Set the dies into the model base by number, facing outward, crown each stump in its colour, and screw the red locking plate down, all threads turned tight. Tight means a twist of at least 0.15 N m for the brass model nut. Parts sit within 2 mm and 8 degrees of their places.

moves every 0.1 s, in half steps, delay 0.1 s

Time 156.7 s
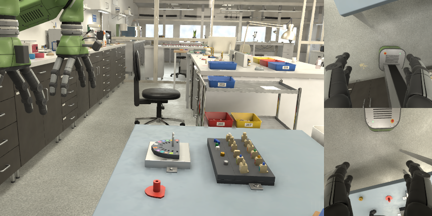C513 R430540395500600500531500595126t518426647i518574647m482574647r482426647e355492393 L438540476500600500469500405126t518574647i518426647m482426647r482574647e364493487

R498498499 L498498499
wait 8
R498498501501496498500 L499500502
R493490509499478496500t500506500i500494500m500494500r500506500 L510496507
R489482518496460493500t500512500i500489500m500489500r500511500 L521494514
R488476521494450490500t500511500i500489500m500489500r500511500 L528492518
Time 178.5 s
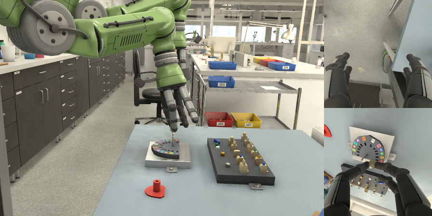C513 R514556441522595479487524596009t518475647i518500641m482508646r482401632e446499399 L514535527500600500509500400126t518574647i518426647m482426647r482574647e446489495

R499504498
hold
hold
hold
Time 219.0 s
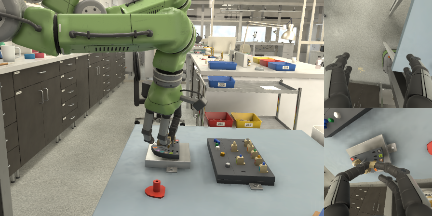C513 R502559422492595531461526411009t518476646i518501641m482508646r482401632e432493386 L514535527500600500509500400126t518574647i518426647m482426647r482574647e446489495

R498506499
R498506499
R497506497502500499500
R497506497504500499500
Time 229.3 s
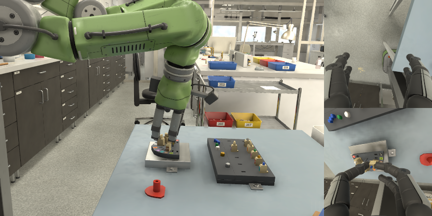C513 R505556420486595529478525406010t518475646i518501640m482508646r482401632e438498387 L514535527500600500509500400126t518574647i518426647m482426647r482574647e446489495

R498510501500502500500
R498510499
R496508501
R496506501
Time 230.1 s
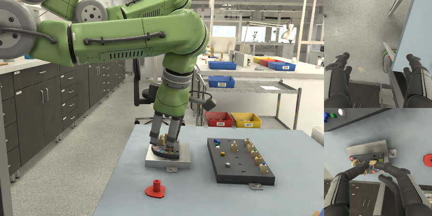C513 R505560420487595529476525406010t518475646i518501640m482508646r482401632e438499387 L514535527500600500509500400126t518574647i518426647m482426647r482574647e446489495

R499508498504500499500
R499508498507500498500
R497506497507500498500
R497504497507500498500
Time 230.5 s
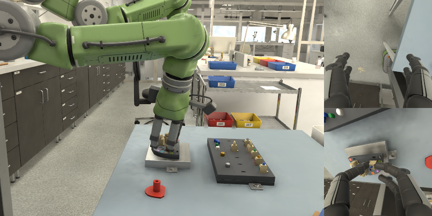C513 R505561420487594531476528407010t518475646i518501640m482508646r482401632e437500387 L514535527500600500509500400126t518574647i518426647m482426647r482574647e446489495

R497504497
R499502498502500499500
hold
R498500499
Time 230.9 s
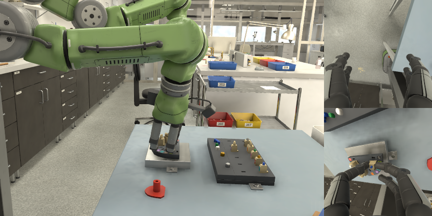C513 R505562420488593535477531408010t518475646i518501640m482508646r482401632e436500386 L514535527500600500509500400126t518574647i518426647m482426647r482574647e446489495

hold
hold
hold
Rt500495500i500505504
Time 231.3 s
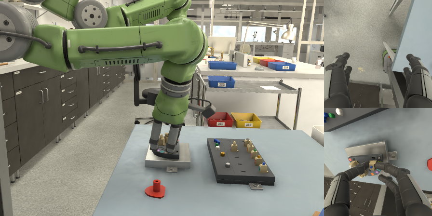C513 R505562420488593535477531408010t518475646i518501640m482508646r482401632e436501386 L514535527500600500509500400126t518574647i518426647m482426647r482574647e446489495

Rt500492500i500506504
Rt500490499i500508504
Rt500496500i500504502
Rt500502500i500499500
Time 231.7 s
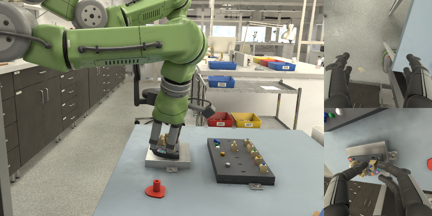C513 R505562420488593535477531408022t518468646i518506644m482508646r482401632e436500386 L514535527500600500509500400126t518574647i518426647m482426647r482574647e446489495

Rt500504501i500496500
Ri500494499
Rt500502500i500497499
Rt500501500i500500499
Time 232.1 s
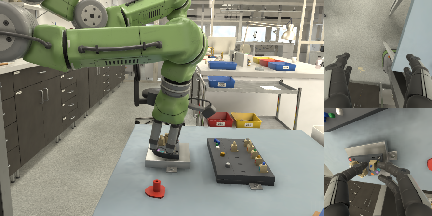C513 R505562420488593535477531408018t518470646i518504644m482508646r482401632e436500386 L514535527500600500509500400126t518574647i518426647m482426647r482574647e446489495

Ri500502500
Ri500502501
hold
R498496499
R498478499
R500460500500502500500
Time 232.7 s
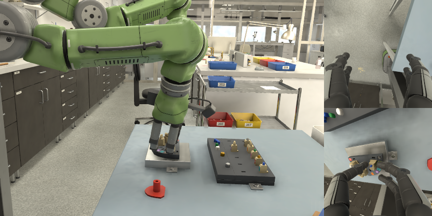C513 R505562420488593535477531408018t518471646i518505644m482508646r482401632e436500386 L514535527500600500509500400126t518574647i518426647m482426647r482574647e446489495

R505448504499512502500
R516448511499524502500e508484502
R530462519499534504500e506486502 Le502504501
R541480524497538503500e527498506 Le502504501
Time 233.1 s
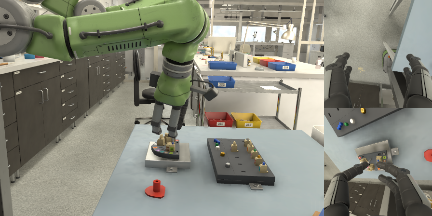C513 R507552421491593535466531411018t518471646i518505644m482508646r482401632e436498386 L514535527500600500509500400126t518574647i518426647m482426647r482574647e446489494

R549494526497540503500
R553496527498540501500
R553498527499540502500
R551500527499538502500
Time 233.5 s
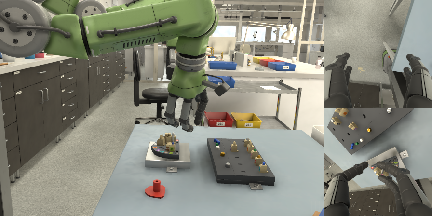C513 R518551427499594535442528424018t518471646i518505644m482508646r482401632e442499388 L514535527500600500509500400126t518574647i518426647m482426647r482574647e446489495

R551500525498538501500
R551500525498540501500
R551500527498540501500
R551500525498540501500
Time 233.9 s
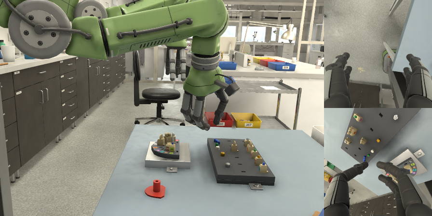C513 R529551432506594533422525442018t518471646i518505644m482508646r482401632e450499391 L514535527500600500509500400126t518574647i518426647m482426647r482574647e446489495

R553498525498538501500
R554498524498540501500
R553500525498540501500
R551500525499540502500
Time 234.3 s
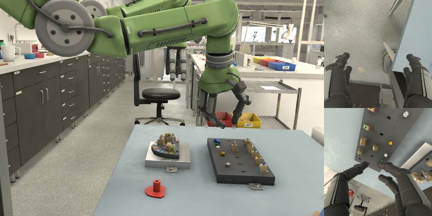C513 R541551438513595528409523465018t518471646i518505644m482508646r482401632e458498395 L514535527500600500509500400126t518574647i518426647m482426647r482574647e446489495

R552500523499538502500
R550506520498540501500
R543520518498540501500
R532534513498538501500
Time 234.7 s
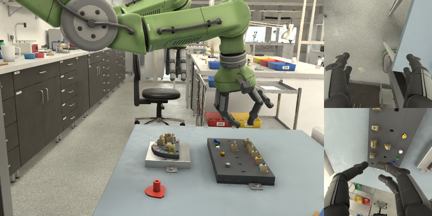C513 R552553442518596522402520492018t518471646i518505644m482508646r482401632e467496399 L514535527500600500509500400126t518574647i518426647m482426647r482574647e446489494

R517546505498524501500
R506548502500512500500
R498540499
R497528497
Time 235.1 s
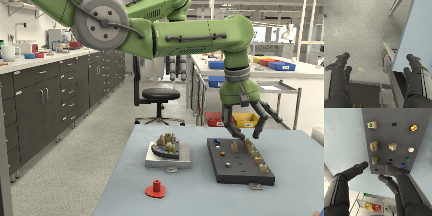C513 R555562444520596518402519507018t518471646i518505644m482508646r482401632e472496402 L514535527500600500509500400126t518574647i518426647m482426647r482574647e446489494

R499514498
hold
R498498499
hold
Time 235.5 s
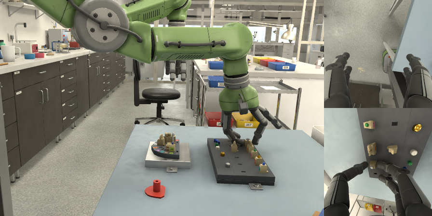C513 R555565444520596518402519507018t518471646i518505644m482508646r482401632e472497402 L514535527500600500509500400126t518574647i518426647m482426647r482574647e446489494

hold
hold
Rt500505500i500495496
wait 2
Rt500503500i500496497
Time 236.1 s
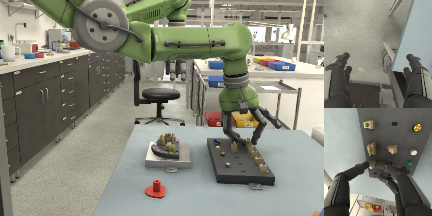C513 R555565444520596518402519507012t518474647i518502642m482508646r482401632e472497402 L514535527500600500509500400126t518574647i518426647m482426647r482574647e446489494

Rt500505499i500494496
Rt500507499i500492495
Rt500509498i500491495
Rt500510498i500490495
